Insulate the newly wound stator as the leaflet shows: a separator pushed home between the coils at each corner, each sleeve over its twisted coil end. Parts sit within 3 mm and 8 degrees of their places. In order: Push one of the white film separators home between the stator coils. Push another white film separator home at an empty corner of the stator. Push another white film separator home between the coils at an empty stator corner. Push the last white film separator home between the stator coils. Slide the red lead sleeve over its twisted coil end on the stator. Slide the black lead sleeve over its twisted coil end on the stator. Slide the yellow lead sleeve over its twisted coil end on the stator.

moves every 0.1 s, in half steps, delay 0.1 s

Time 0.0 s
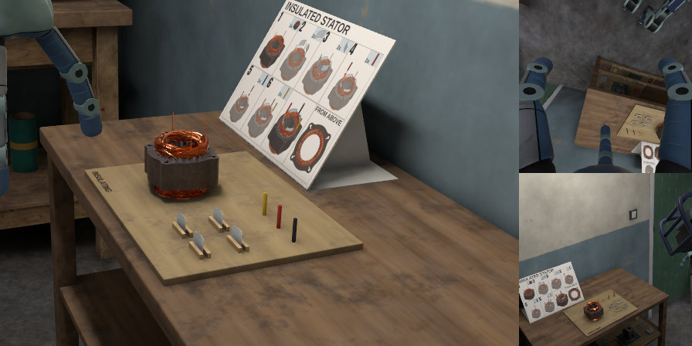C522 R447561401500600500478500598142t500418647i571541647m429541647e365477414

hold
B503502500
B510507500
B520515500
B529522500
B536528500
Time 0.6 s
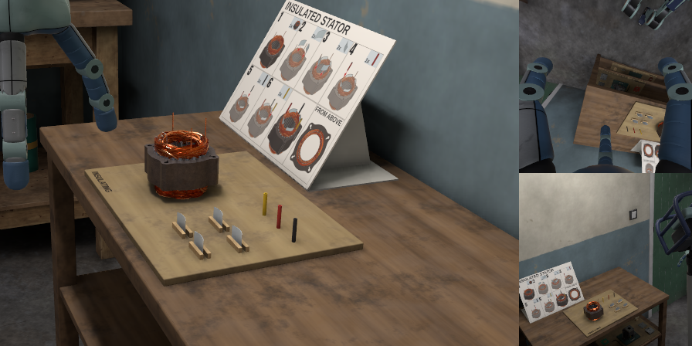C522 R453561407500600501478500598142t500418647i571541647m429541647e371477421

B541531500
B544533500
B544533499
B541531499
B536527500
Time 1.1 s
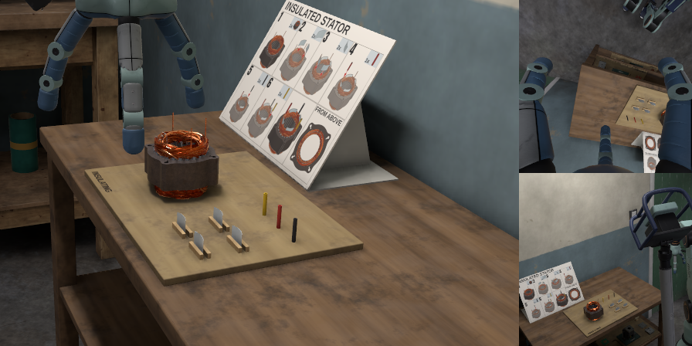C522 R470561428500600500478500598142t500418647i571541647m429541647e386477439

B529522500
B521515500
B511508500
hold
hold
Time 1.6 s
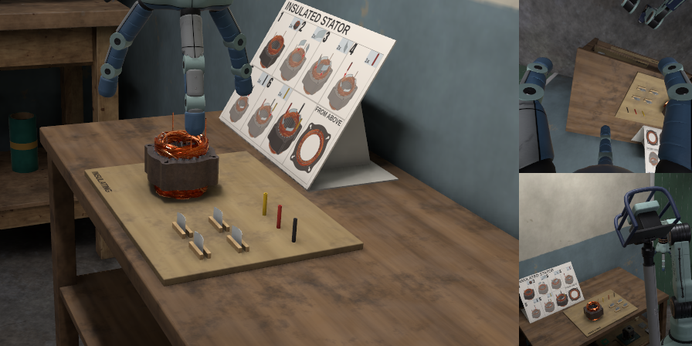C522 R480561439500600500478500598142t500418647i571541647m429541647e397477452

hold
hold
hold
hold
hold
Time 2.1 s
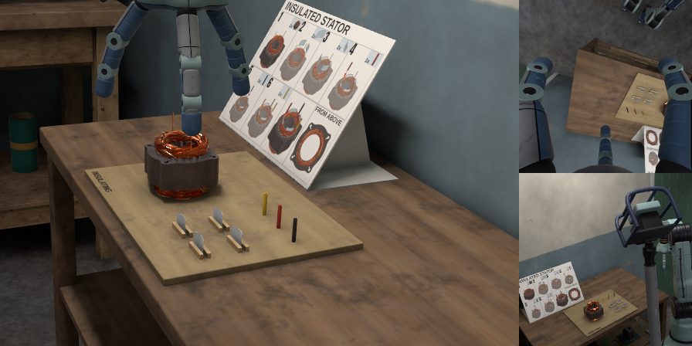C522 R480561439500600500478500598142t500418647i571541647m429541647e397477452

R502508511500508500500t500505500i495497500m505497500
R503516525500518500500t500512500i490494500m510494500
R506530544500524500500t500511500i490494500m510494500
R507540560500526500500t500509499i491495499m509495499
R509548571500528500500t500506500i491495500m509495500
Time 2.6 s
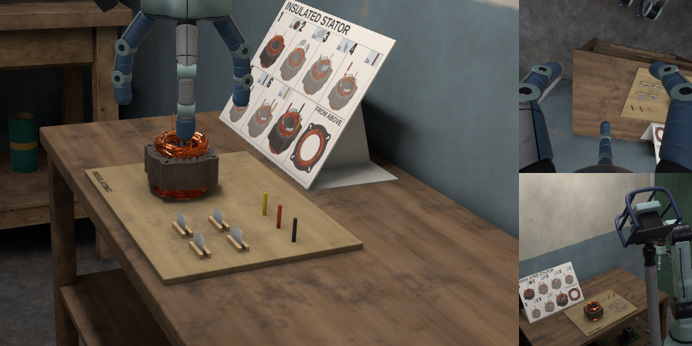C522 R481567448500600500494500600120t500431647i559534647m441534647e399478453

R508550575500530500500t500505500i490495500m510495500
R508550577502530500500t500506500i490494500m510494500
R508550577502528498500t500507500i490494500m510494500
R510550577500528498500t500508500i490494500m510494500
R510550575500528500500t500508500i490494500m510494500
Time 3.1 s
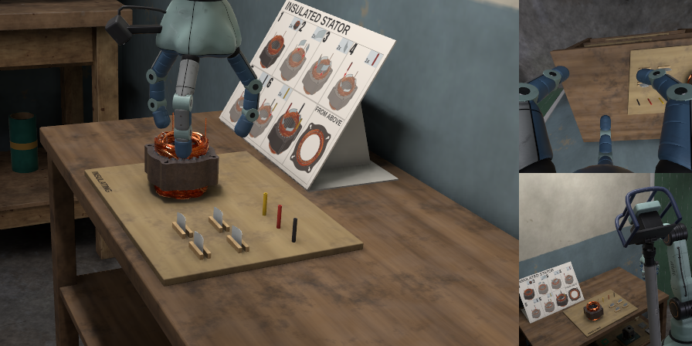C522 R483581468500600499522501598091t500442647i544525647m456525647e406481457

R510550575502528500500t500508500i490494500m510494500
R508552577502530498500t500509500i490494500m510494500
R508550575502528498500t500509500i489494500m511494500
R508550575502528498500t500511500i489494500m511494500
R510552577502528500500t500512500i489494500m511494500
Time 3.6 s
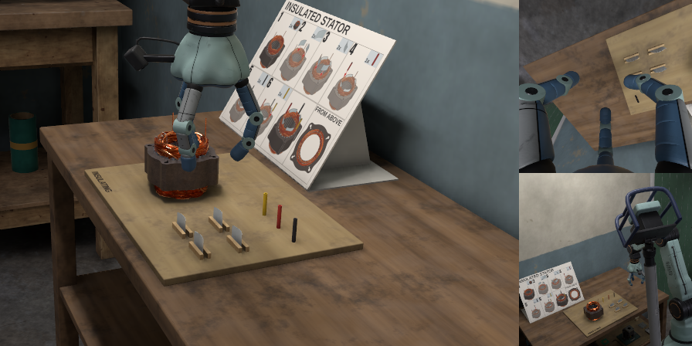C522 R485594489500600500547500588057t500456647i528516647m472516647e417486464

R510550575500528500500t500512500i489494500m511494500
R508550575500530498500t500512500i489493500m511493500
R508550577502530498500t500513500i495497500m505497500
R508550575502528498500t500513500i494497500m506497500
R508552573502528500500t500513500
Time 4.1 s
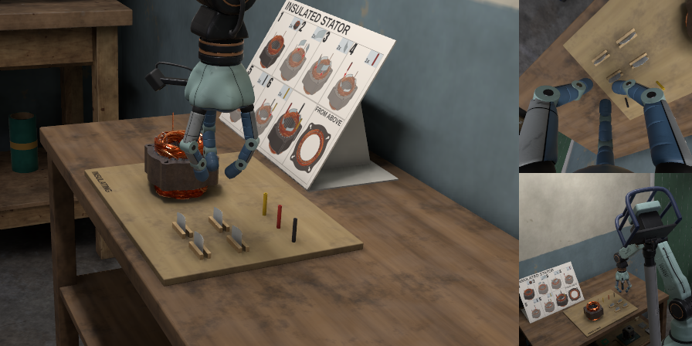C522 R488608510500600499569500572024t500476647i516509647m484509647e427495475

R508554573502528500500t500502499i494497498m506497498
R507556569500528498500t500504497i491494495m509494495
R506552552500528498500t500503499i498498499m502498499
R505548536502528500500t500506499i497498498m503498498
R502536521502524500500t500506499i496498498m504498498
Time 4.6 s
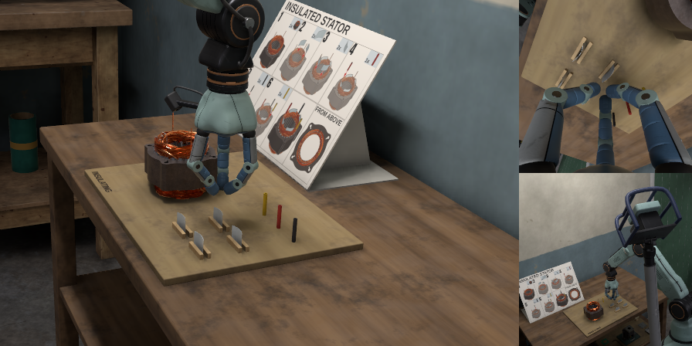C522 R490622525499600499586501551007t500485645i509505645m491505645e435507486

R500524508500518498500
R500512502500510498500t500496502i505503503m495503503
Rt500497502
hold
hold
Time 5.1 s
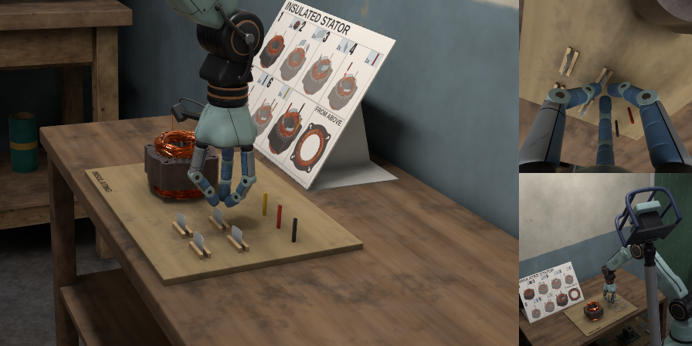C522 R490626527500600500590500543012t500486646i512507646m488507646e436509487

hold
R498512498
R498522498
R498522498
R498516498
R498510500
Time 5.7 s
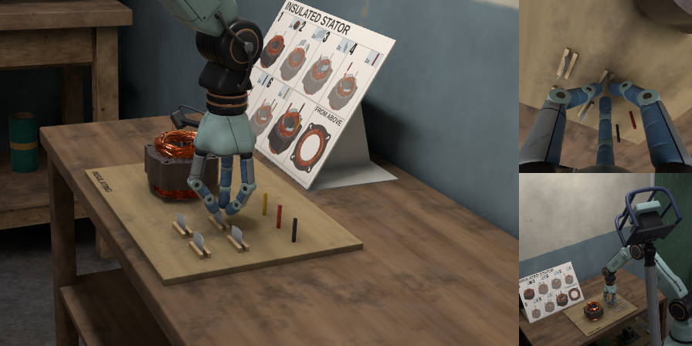C522 R490629526500600500590500543012t500486646i512507647m488507647e437510488

hold
R500500500
Rt500504500i496498500m504498500
hold
Rt500504500i495497500m505497500
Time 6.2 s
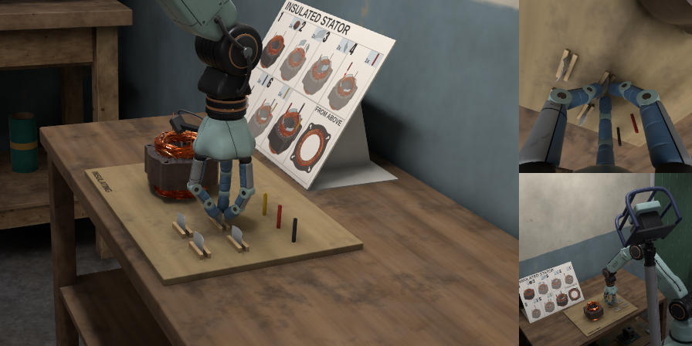C522 R489630526500600500590500543007t500489646i510506647m490506647e437511488

Rt500504501i495497500m505497500
Rt500504501i495497500m505497500
Rt500501499i497499498m503499498
Rt500504496i493496495m507496495
Rt500506496i491495494m509495494
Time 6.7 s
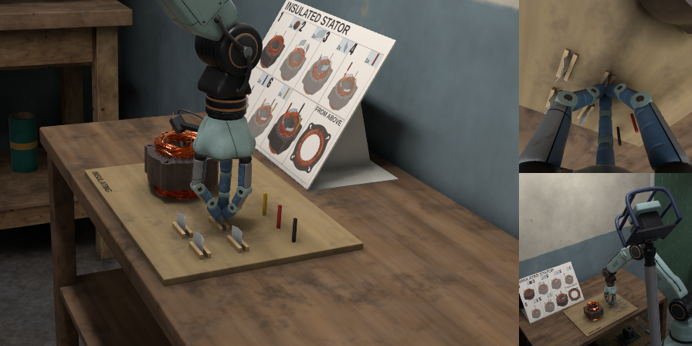C522 R489630526500600500590500543000t500491647i506504647m493504647e437511488

Ri492495495m508495495
Ri492495495m508495495
hold
Rt500506497
hold
R500498500
R500494500
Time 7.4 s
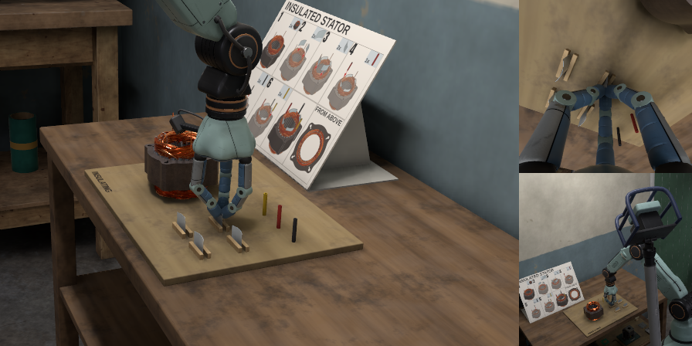C522 R489630526500600500590500543000t500491646i506503646m494503646e437510488

R500486500
R500476500
R500466500
R500454500
R500446500
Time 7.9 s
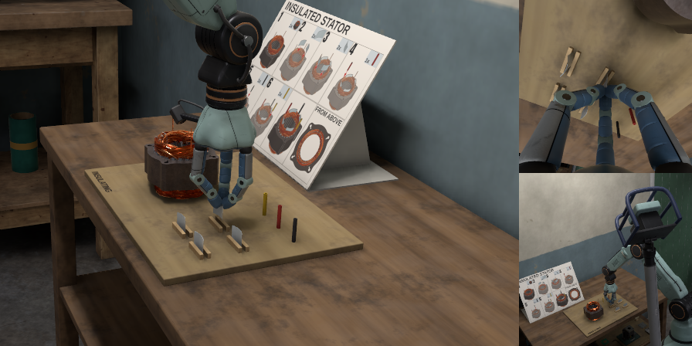C522 R489625526500600500590500543000t500491646i506503646m494503646e435508487

R500456500
R500468500
R502484500
hold
hold
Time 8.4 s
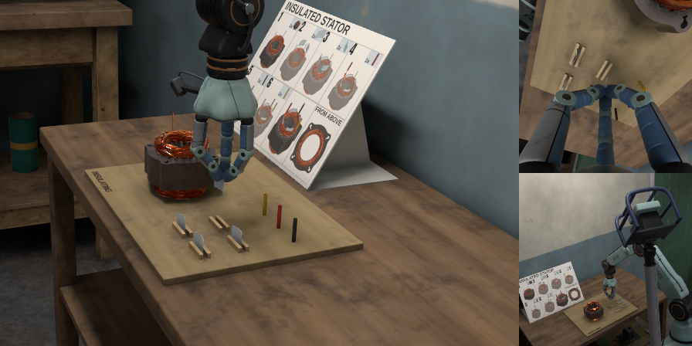C522 R489615526500600500590500543000t500491646i506503646m494503646e432503485

hold
R497486506500492500500
R495470513500484500500
R493446525500478500500
R489428535500474500500
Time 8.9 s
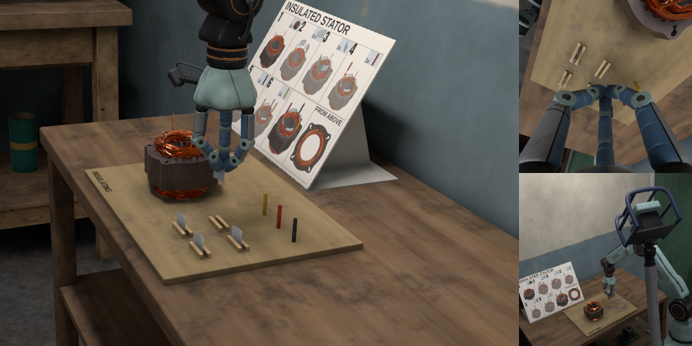C522 R489611528500600500586500550000t500491646i506503646m494503646e431502485

R484424550500472500500
R480436563500472502500
R477456579500472502500
R473478588500472500500
R470492592500472500500
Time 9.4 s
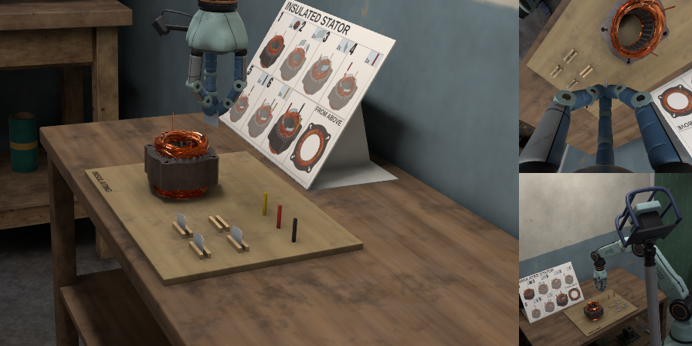C522 R483594547500600500568500573000t500491646i506503646m494503646e425501491

R468500594500472500500
R470510592502472500500
R474520585502472500500
R481538557502472500500
R490552529502472500500
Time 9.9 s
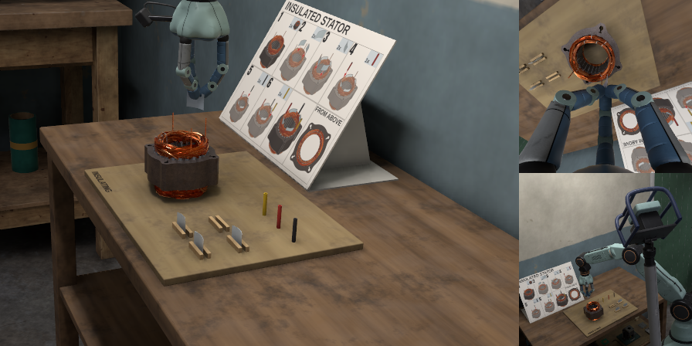C522 R475598569500600500547500588000t500491646i506503646m494503646e425511504

R496546509500476500500
R500532502500482500500
R500516498500490500500
hold
hold
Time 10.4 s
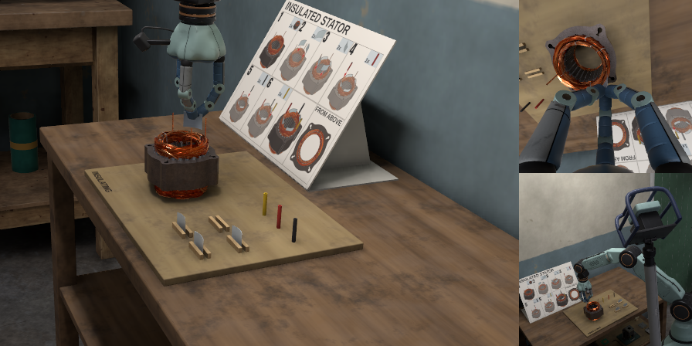C522 R475605570500600499534501594000t500491646i506503646m494503646e426514506

R500500500502500500500
hold
hold
R496504499
R493508497
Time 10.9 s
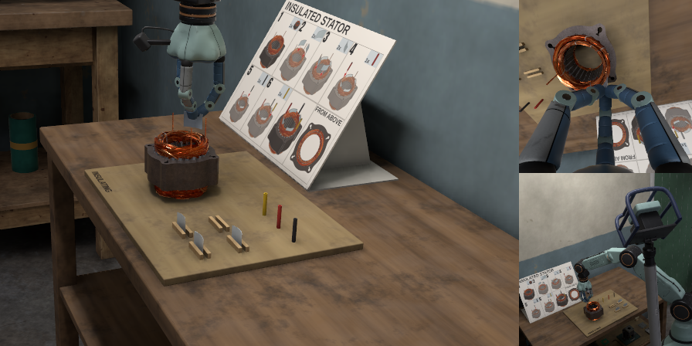C522 R475606570500600500534500594000t500491646i506503646m494503646e426513506

R494512497
R498514500
hold
R500504500
hold
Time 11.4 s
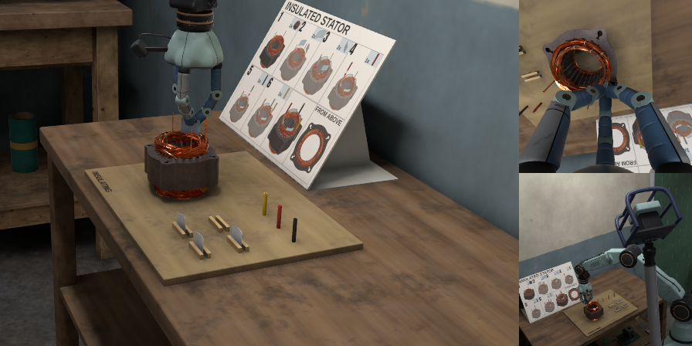C522 R474608570500600500534500594000t500491646i506503646m494503646e426513506

hold
R500506500
R500512500
R500514500
R500512500
